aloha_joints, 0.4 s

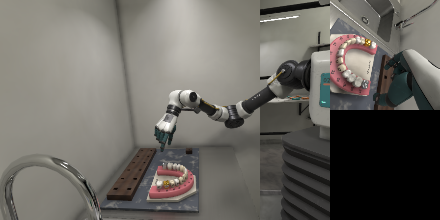R joints 20 48 107 62 -82 -34, 500 -396 164, 18 -18 -97, 70 71 0, 40, tips 15 9 124, 15 84 125, 7 43 74, -10 40 66, -21 39 59. Torso joints 441. Base. Camera 756 385 486, -32 -93 -19, -94 34 -9
[0.351, 0.837, 1.867, 1.076, -1.430, -0.595, 0.41, 0.015, 0.009, 0.124, 0.015, 0.084, 0.125, 0.007, 0.043, 0.074, -0.010, 0.040, 0.066, -0.021, 0.039, 0.059, 0.441, 0.000, 0.000, 0.000]

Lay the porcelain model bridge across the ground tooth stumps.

done
